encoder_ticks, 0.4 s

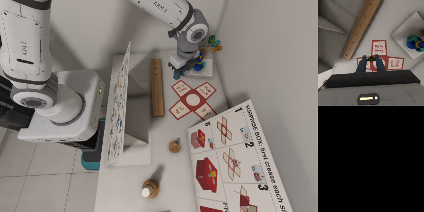R joints -12 32 100 2 56 -117, 559 117 134, -14 0 -99, 78 62 -11, 26. Torso joints 485. Camera 504 -273 636, -6 44 -90, 100 -1 -7
1907,2410,3189,2073,2684,714,26,485

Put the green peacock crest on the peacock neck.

1883,2448,3082,2104,2745,931,21,485
